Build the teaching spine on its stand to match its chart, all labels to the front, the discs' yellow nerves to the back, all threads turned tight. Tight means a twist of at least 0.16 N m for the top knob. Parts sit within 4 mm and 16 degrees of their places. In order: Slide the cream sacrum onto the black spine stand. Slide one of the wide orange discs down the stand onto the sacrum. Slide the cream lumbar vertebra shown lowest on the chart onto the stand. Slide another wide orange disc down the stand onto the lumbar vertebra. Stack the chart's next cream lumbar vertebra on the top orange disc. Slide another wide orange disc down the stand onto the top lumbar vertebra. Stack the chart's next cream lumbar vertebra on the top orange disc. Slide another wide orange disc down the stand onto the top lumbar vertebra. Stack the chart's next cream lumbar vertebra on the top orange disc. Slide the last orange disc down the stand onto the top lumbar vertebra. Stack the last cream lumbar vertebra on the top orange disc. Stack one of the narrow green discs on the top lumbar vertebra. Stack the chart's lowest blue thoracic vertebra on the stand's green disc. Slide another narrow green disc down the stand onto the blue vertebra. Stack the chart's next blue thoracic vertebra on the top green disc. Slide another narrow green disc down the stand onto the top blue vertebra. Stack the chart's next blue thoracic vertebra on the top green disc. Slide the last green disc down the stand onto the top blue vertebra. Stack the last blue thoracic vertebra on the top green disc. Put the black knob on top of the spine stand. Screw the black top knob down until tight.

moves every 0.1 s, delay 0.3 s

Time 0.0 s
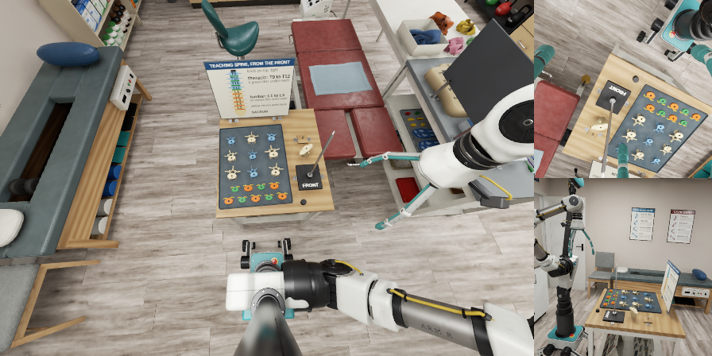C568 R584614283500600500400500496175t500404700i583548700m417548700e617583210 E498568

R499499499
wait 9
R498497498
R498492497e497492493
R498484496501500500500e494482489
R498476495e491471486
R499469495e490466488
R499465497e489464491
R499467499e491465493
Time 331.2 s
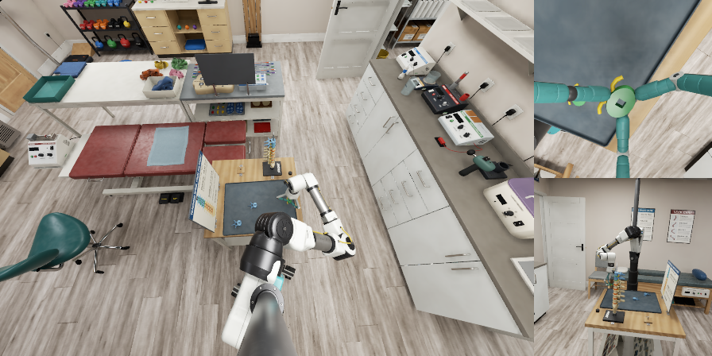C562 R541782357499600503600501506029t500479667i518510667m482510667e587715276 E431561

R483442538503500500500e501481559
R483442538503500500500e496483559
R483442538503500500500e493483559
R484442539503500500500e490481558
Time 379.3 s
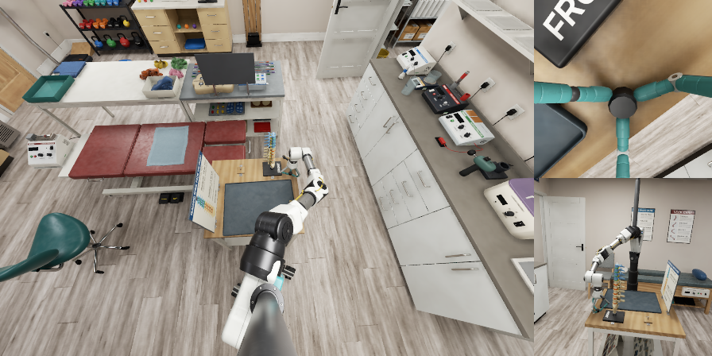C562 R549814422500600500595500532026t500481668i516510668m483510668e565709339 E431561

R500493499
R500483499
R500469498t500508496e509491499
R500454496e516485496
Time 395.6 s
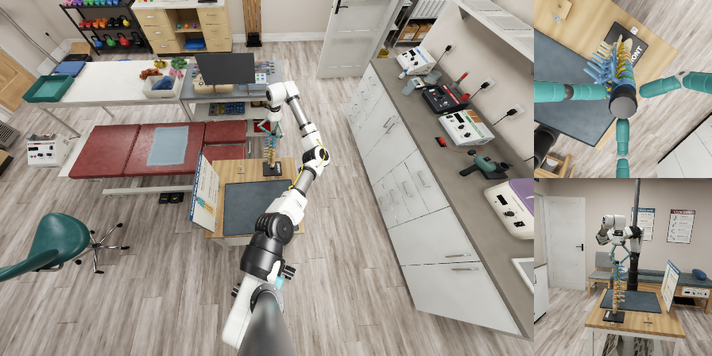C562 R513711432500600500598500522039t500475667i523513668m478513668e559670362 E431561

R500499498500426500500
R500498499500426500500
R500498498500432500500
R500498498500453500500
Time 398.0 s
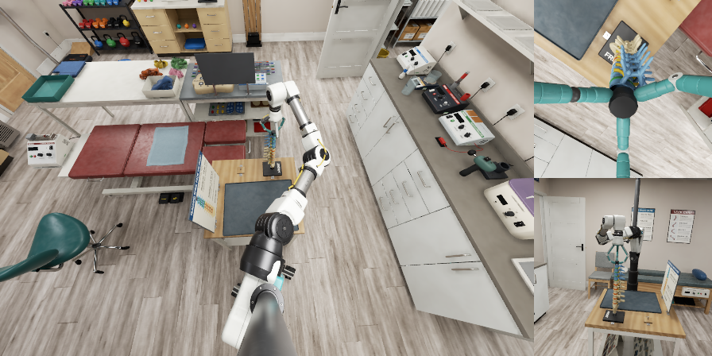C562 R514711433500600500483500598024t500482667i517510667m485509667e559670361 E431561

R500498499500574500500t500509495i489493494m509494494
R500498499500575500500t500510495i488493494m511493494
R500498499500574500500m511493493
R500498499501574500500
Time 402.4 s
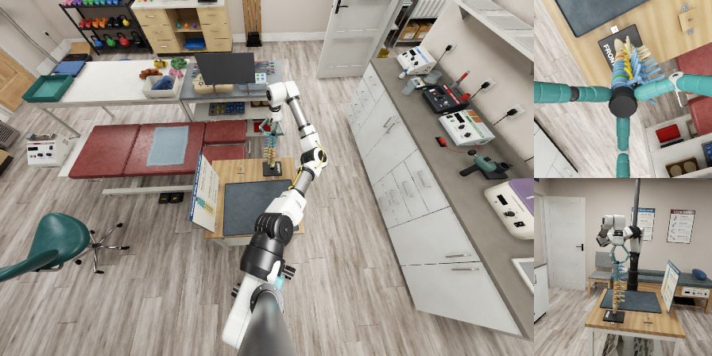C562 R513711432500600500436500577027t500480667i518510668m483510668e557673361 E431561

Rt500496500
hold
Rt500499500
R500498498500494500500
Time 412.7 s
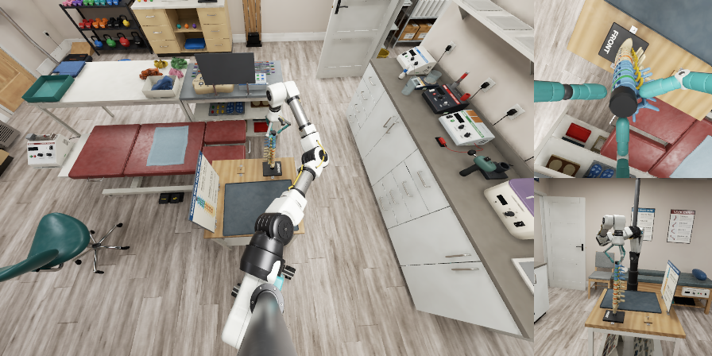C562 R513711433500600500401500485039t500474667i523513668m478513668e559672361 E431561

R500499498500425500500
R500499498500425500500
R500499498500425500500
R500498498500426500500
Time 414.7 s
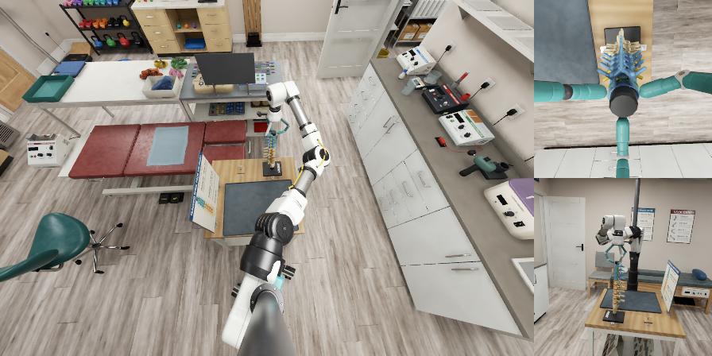C562 R514711432500600500540500591039t500474667i523513668m478513668e559670361 E431561

hold
hold
hold
Ri499499500m501500500
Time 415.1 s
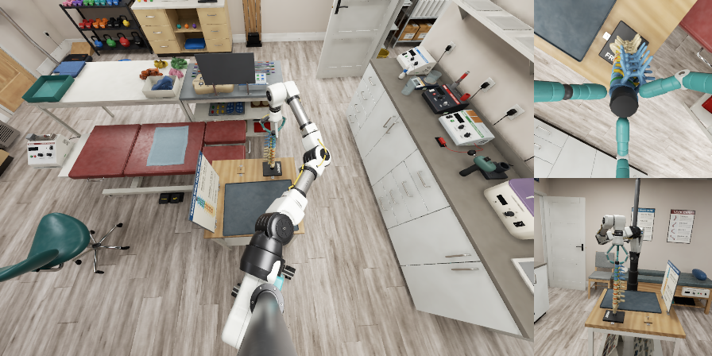C562 R514711432500600500482500598039t500474667i523513668m478513668e560669361 E431561

Rt500504501i495497500m505498500
hold
Rt500505500i495497499m504497500
Rt500505500i495497500m504497500
Rt500505500i499500500m504497500
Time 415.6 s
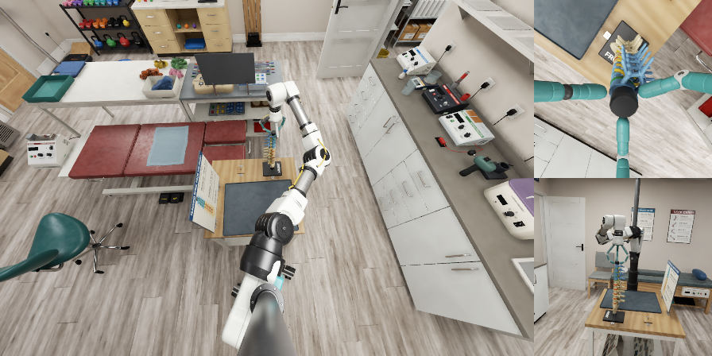C562 R514711432500600500480500598036t500475667i521512668m479512668e560669361 E431561

Rt500505500m500500499
R500499498t500502498i496498497m504498498
Rt500505496i490494495m508495495
Rt500506495i489493494m510494495
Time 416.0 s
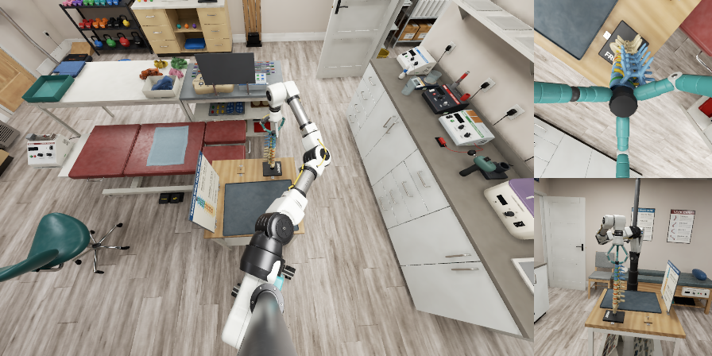C562 R514711432500600500480500598026t500482668i518510668m483510668e560669361 E431561

Rt500507496i490494495
R500498498500516500500
R500498498500539500500m510495495
R500498498500559500500i489495495
R500498498500569500500
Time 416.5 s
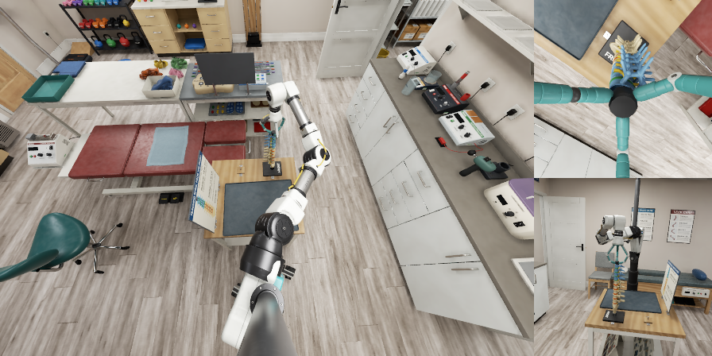C562 R514711432500600500480500598024t500482667i517509667m484509667e560669361 E431561

R500498498500573500500t500508496i487495494m510494495
R500498498500574500500t500509495i486494493m512493494
R500498498501574500500t500510495
R500498498501574500500m512493493
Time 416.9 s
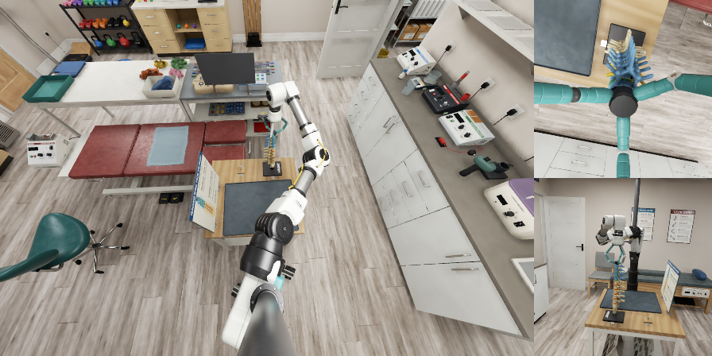C562 R514711432500600500531500595024t500482667i517509667m484510667e559670361 E431561

R500498498500574500500
R500498499500575500500
R500498499500575500500e496500502
R500498498500575500500
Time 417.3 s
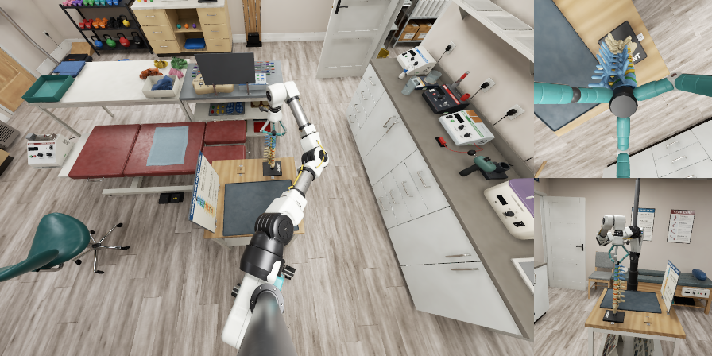C562 R514711432500600500591500542024t500482667i517509667m484509667e558673361 E431561

R500498498500574500500e499497501
R501498498500574500500
R501497498500574500500e499497501
R501497498501575500500
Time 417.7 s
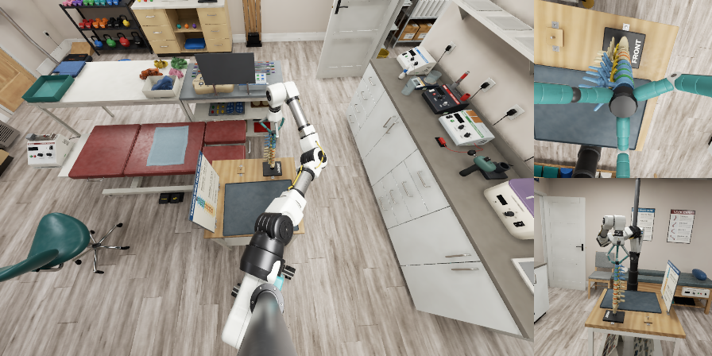C562 R514711432500600500592500461024t500483667i517509667m484509667e557674362 E431561

R501497498501575500500e499497501
R501498498501574500500
R501498498500574501500e499495502
R501497498500574501500
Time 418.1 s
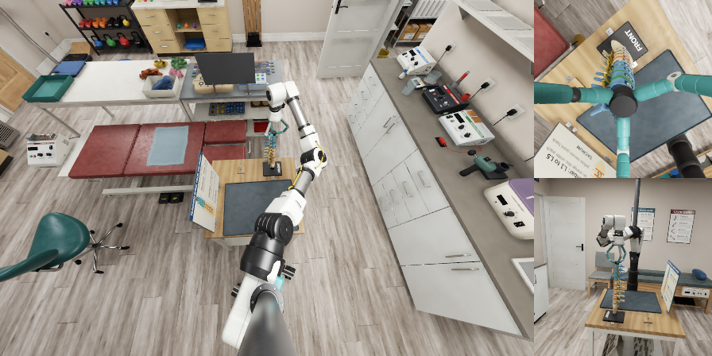C562 R514711432500600500534500406024t500483667i517509667m484509667e558674362 E431561

R501497498500575501500e499495502
R501497498500575500500
R500497497500574500500e499497501
R500497497500574500500
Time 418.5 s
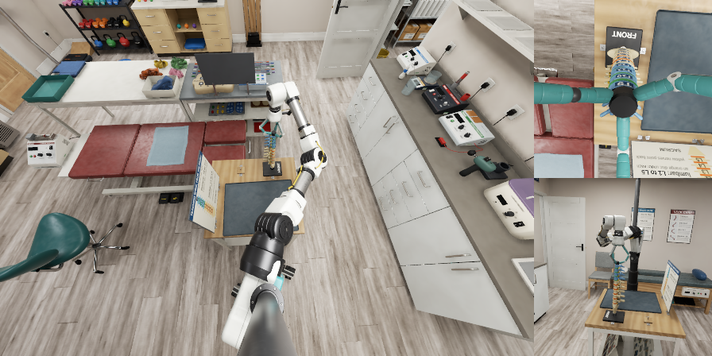C562 R514712432500600500453500412024t500483667i517509667m484509667e558674362 E431561

R500497497500574500500t500509495i485494492m512492493e499497501
R500497497500574500500
R500497497500574500500e499497501
R500497498500574500500
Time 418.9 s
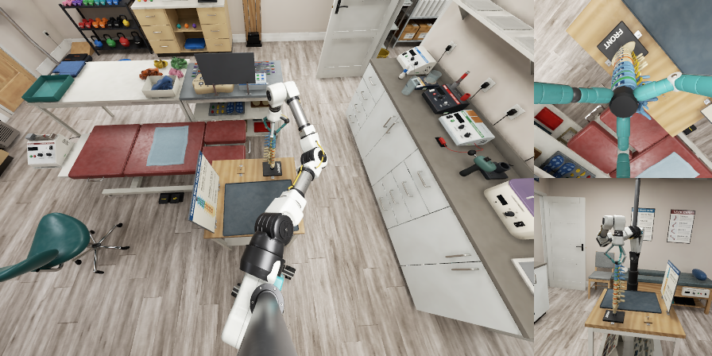C562 R513711432500600500403500475024t500483667i517509667m484510667e558673361 E431561

R500497498500558500500
R500497498500536500500
hold
hold
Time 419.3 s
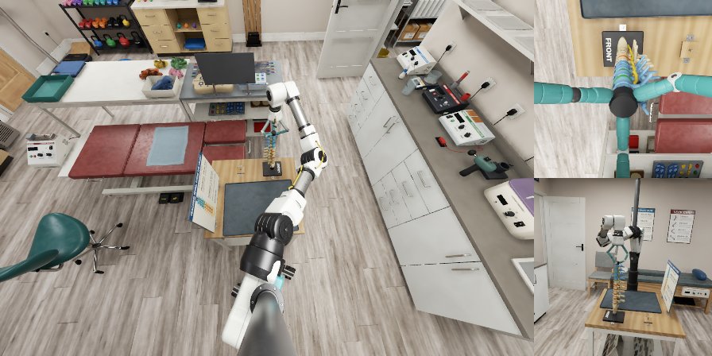C562 R513711432500600500416500554024t500483666i516509667m484509667e558673361 E431561

hold
hold
Rt500506497i490496495m508495496
Rt500501499i497499499m502499499
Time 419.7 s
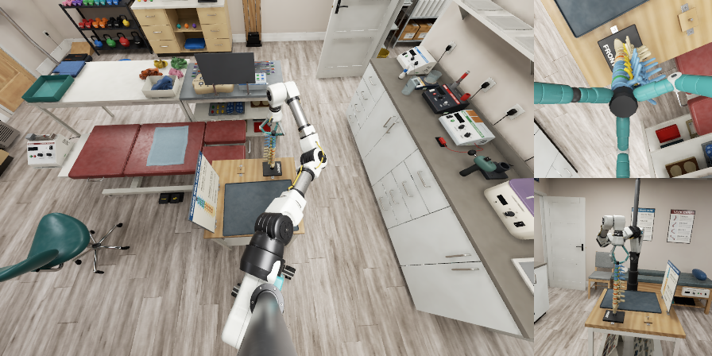C562 R513711432500600500437500577024t500483667i516509667m484509667e557674361 E431561

Rt500499500i501500500m499500500
Rt500499500i501501500m499501500
Rt500498500i502501500m499501500
Rt500498500i502501500m498501500
Rt500494500i504503500m495503500
Rm496502500
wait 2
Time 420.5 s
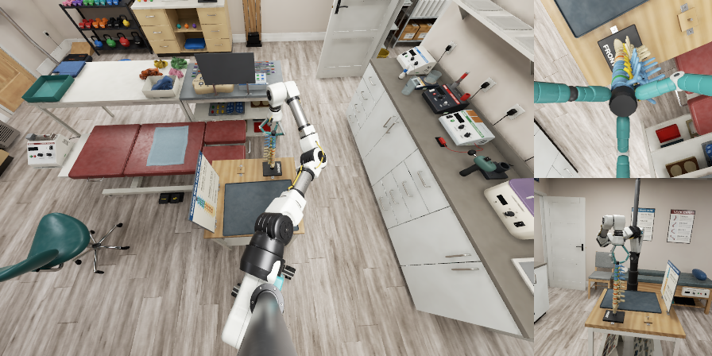C562 R513711432500600500437500577030t500479667i519511668m481511668e557674362 E431561

R500499498501494500500
R500499498501474500500
R500499498500453500500e501492501
R500499498500438500500
R500499498500432500500
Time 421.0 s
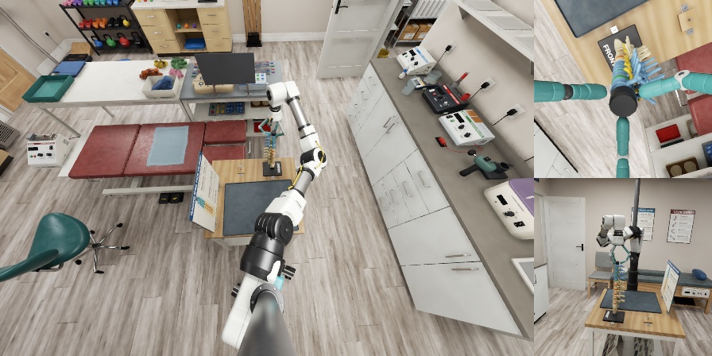C562 R513711432500600500436500577038t500474667i522513668m478513668e557674362 E431561

R500499498500431500500
R500499498500430500500
R500498498500430500500
R500499498501429500500e501493501
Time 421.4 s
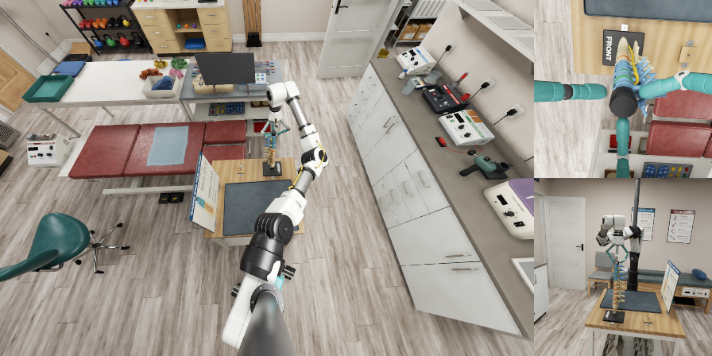C562 R513711432500600500404500529039t500474667i522513668m478513668e558672362 E431561

R500499498501429500500
R500499498501430500500
R500498498500430500500e497499502
R500498498500430500500
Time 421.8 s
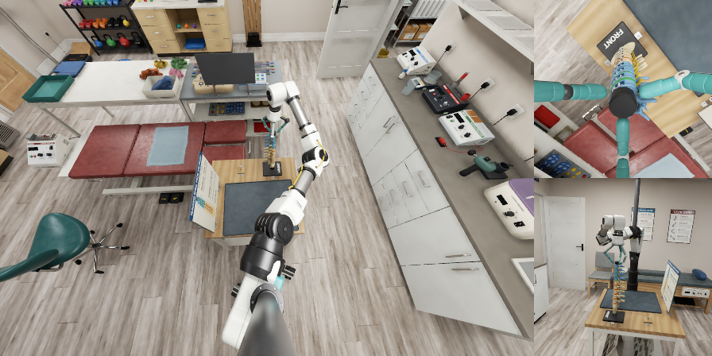C562 R514711432500600500412500453039t500474667i522513668m478513668e559671361 E431561

R499499499500430500500
R500499499500430500500
R500499498500430500500
R500498498500429500500e497499502
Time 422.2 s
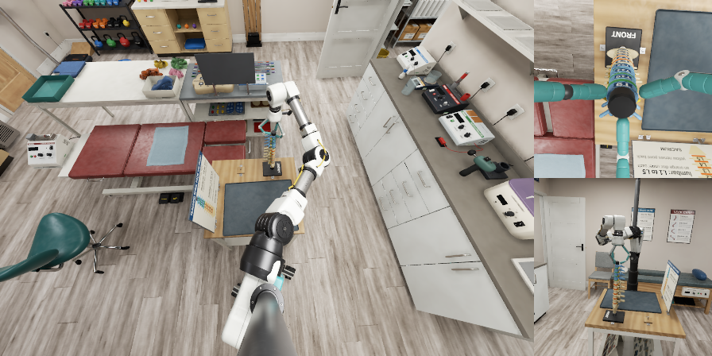C562 R513711432500600500471500404039t500474667i522513668m478513668e559671361 E431561

R500498498500429500500
R500498498500436500500
R500499498500456500500
hold
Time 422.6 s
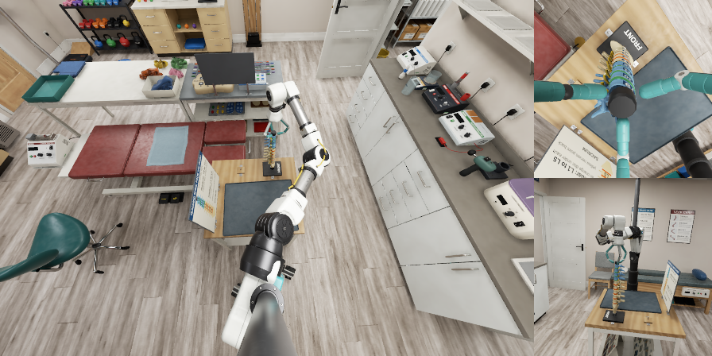C562 R514711432500600500547500412039t500474667i522513668m478513668e559670361 E431561

hold
hold
R500498498500499500500
hold
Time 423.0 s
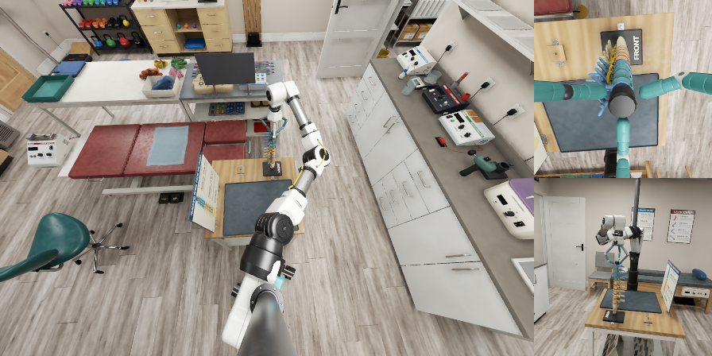C562 R514711432500600500587499451039t500474667i522513668m478513668e559670361 E431561

hold
Ri499499500m501499500
Rt500505501i495497500m505497500
hold
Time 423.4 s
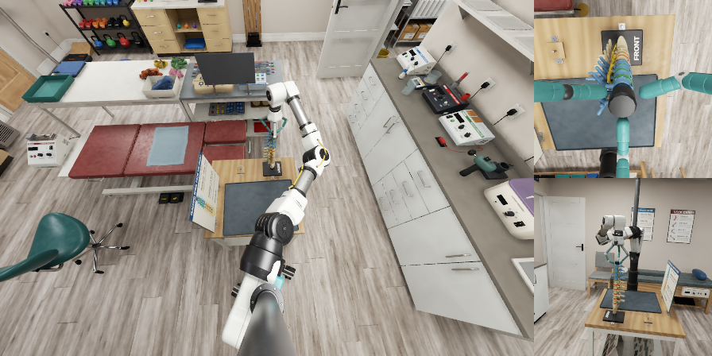C562 R514711432500600500588499453039t500474667i522513668m478513668e559670361 E431561

Rt500505500i495497499m505498500
Rt500506500i495497500m505498500
Rt500500499i499499500m505498500
R500499498t500502499i498499499m501499499
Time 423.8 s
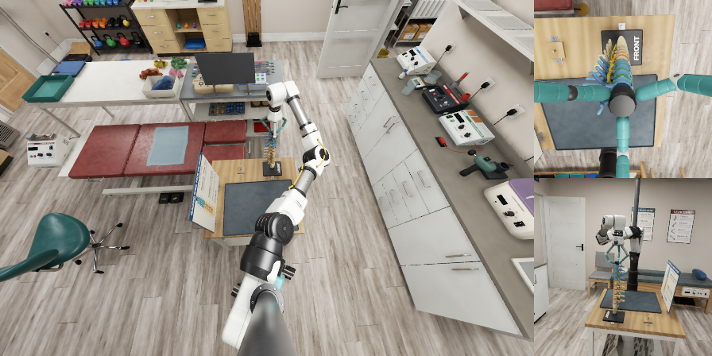C562 R514711432500600500588499453029t500479668i518511668m482510668e559670361 E431561

Rt500506496i493496496m506496496
R500499499501501501500t500509495i490494494m508495494
R500499498501514500500
R500498498501533500500
R500498498500550500500t500507497
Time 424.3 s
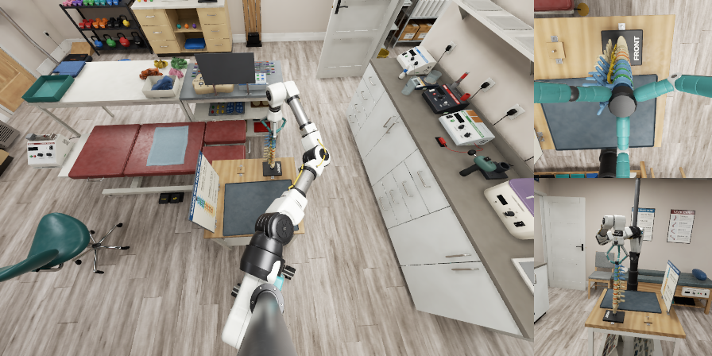C562 R514711432500600500588499453025t500480667i516509668m485509667e559670361 E431561

R500498498500560500500i491496495m508495496
R500498498500563500500
R500498498500564500500
R500498498500564500500t500508496i489495494m510494495
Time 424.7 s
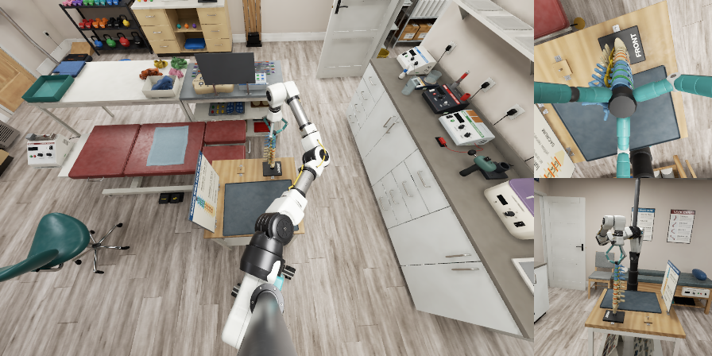C562 R514711432500600500566500425024t500481667i516509667m485509667e559671361 E431561

R500498498500564500500t500509495i488494493m511493494
R500498498500563500500t500510495i487494493m512492493
R500498498500563500500e496500502
R500498498500564500500
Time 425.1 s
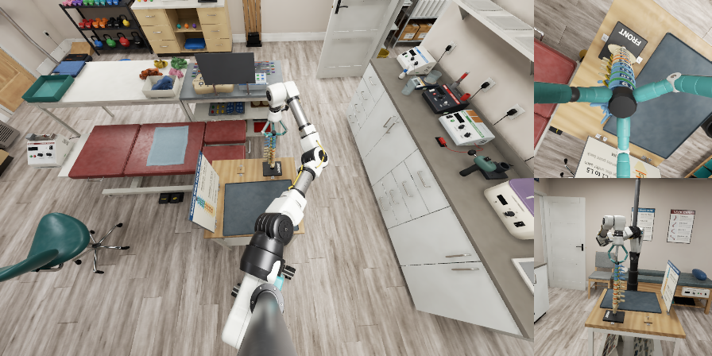C562 R514711432500600500501500400024t500481667i516509667m485509667e558673362 E431561

R500497498501564500500t500508496i489494494m510493494e499497501
R500497498501557500500t500506497i490496495m508494496
R501498498500547500500t500507497i488497494m508492495
R501498498500539500500t500508496i486499493m508489494e498497502
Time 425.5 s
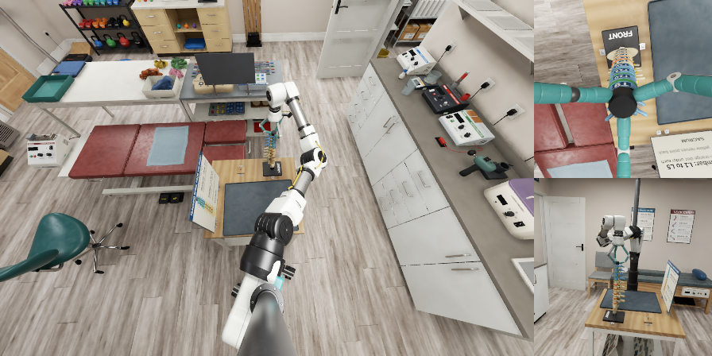C562 R513712432500600500436500424024t500482667i516508667m485510667e557674362 E431561

R501498498500534500500t500509496i485498493m508487493
R501498498500528500500i485498493m508485493
R501498498500521500500m507485493
R501498498500492500500i485499493m507484493
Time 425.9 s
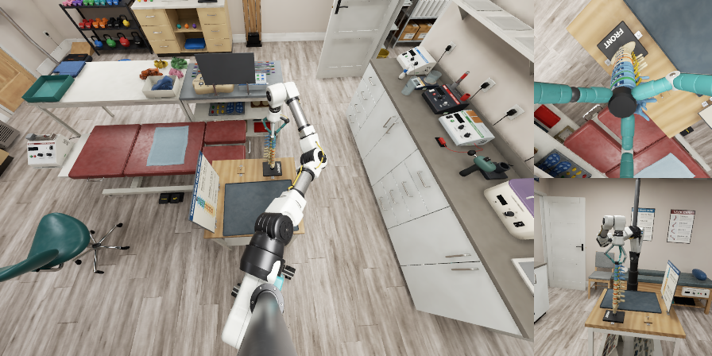C562 R513712432500600500406500466024t500482667i517507667m488513667e558674362 E431561

hold
Rt500509495m506483493
hold
hold
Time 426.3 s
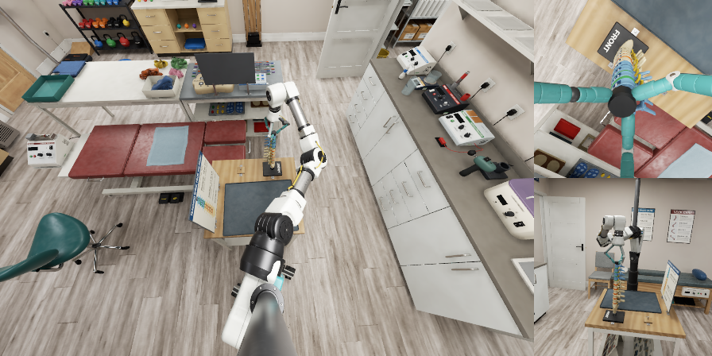C562 R513712432500600500402500479024t500482667i516508667m488513667e557674362 E431561

R501499498500502500500
R501499498500505500500
R501498498500507500500m507484492
R502498498500508500500
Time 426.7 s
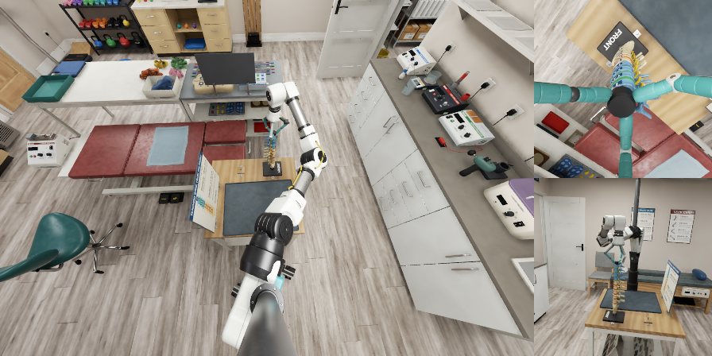C562 R513712432500600500404500471023t500481667i515509667m486512667e558674362 E431561

R502498498500508500500
R501498498500500500500
Ri488497494m506483492
hold
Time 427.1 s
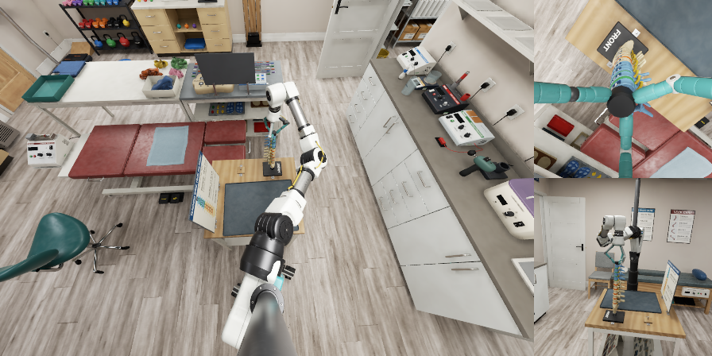C562 R513712432500600500403500478023t500481667i514509666m487512667e558674362 E431561

hold
hold
Rt500509496i490498496m507487494
Rt500504499i496499499m503494498
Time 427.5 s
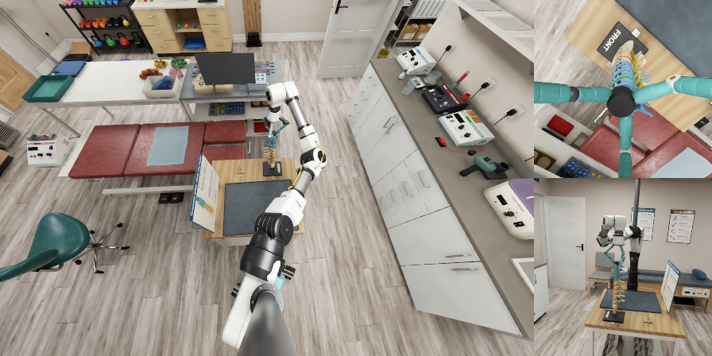C562 R513712432500600500403500476023t500481667i514509666m487511667e557674362 E431561

Rt500499500i500500501m500500501
Ri501500500m499500500
Rt500498500i502501500m498501500
Rt500498499i502501499m497501499
Rt500495500i504503500m495502500
R500499498t500491502i509505500m490503500
Rt500494500m491502500
Rt500497500i506502500
R500498498
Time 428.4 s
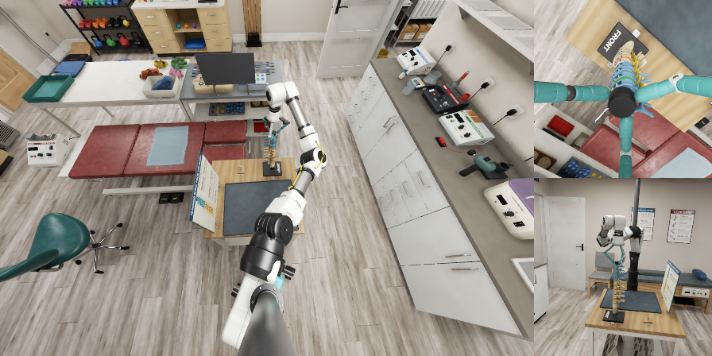C562 R513712432501600500403500477031t500477667i517511667m483514667e557674362 E431561

R500492498e500490502
R500484497e502482502
R503480491501500500500m500499500e509481498
R507481482503500500500e518487491
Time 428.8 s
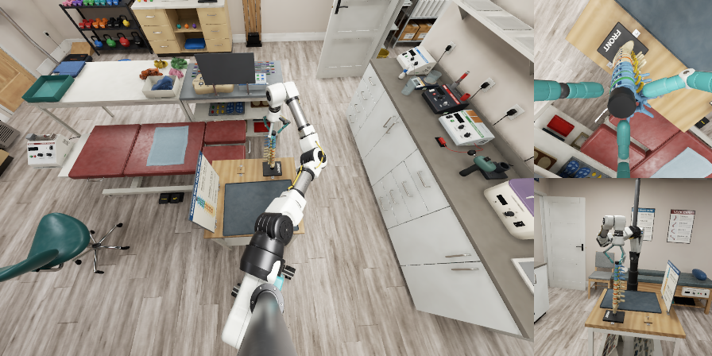C562 R513712432500600500403500477047t500470667i526515667m474516667e557674362 E431561

R514487469505500500500e529499481
R521492458506499501500e538509471
R530498450506499501500e544516462
R538503447506500501500e546519455
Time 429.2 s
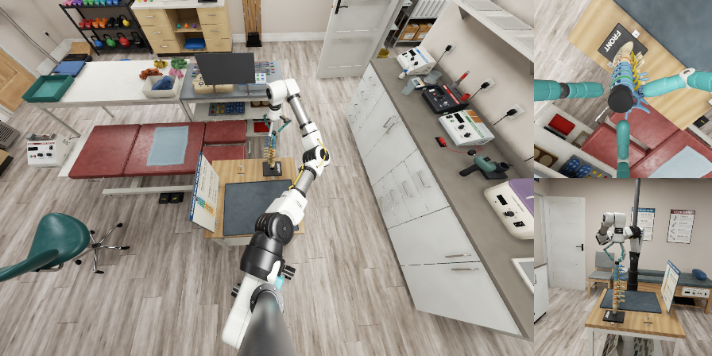C562 R514707430501600501403501477047t500470667i526515667m474515667e560669361 E431561

R544506446505500500500e546521449
R546508447505500500500e543522445
R546508449504500500500
R544508452504500500500
